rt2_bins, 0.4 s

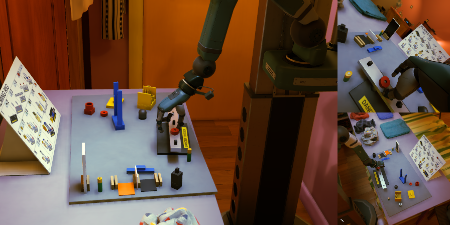R 151 -463 88, -1 0 -100, 18 -98 0, 28, tips 15 16 125, 15 74 126, 6 44 74. Base. Camera 1561 -646 885, -88 11 -46, 11 99 4

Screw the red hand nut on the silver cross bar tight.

0 137 138 128 122 155 172 188 127 129 128 128 128 128 128 128 128 128 128 128
